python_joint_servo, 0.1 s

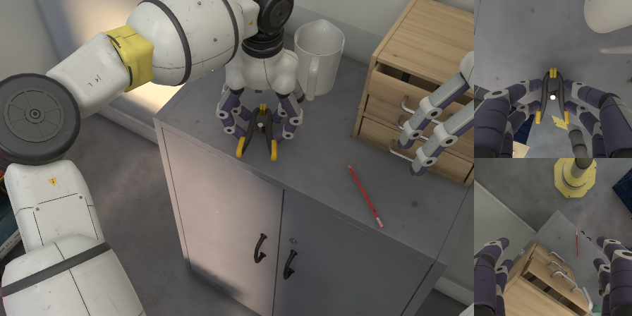R joints 131 8 -104 70 -50 97 123, 675 0 249, 0 0 -100, -46 89 0, 202, tips 29 -117 235, 29 116 235, -29 116 235, -29 -116 235. L joints -48 144 47 83 -56 80 -50, 779 417 48, 0 0 -100, 16 -99 0, 46, tips 29 35 235, 29 -36 235, -29 -43 235, -29 42 235. Torso joints 462. Camera 1 220 985, 57 19 -80, 29 -96 -2
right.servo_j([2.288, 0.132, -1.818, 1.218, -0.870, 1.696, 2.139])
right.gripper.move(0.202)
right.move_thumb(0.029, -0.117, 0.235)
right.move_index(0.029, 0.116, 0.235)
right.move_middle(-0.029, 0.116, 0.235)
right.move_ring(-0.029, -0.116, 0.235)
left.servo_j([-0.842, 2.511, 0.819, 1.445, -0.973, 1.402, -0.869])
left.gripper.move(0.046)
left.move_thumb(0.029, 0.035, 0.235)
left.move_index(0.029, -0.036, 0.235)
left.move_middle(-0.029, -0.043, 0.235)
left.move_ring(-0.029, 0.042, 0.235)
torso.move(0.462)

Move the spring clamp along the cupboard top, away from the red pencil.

left.servo_j([-0.836, 2.511, 0.819, 1.435, -0.969, 1.414, -0.878])
left.gripper.move(0.031)
left.move_thumb(0.029, 0.023, 0.231)
left.move_index(0.029, -0.020, 0.230)
left.move_middle(-0.029, -0.022, 0.230)
left.move_ring(-0.029, 0.022, 0.230)
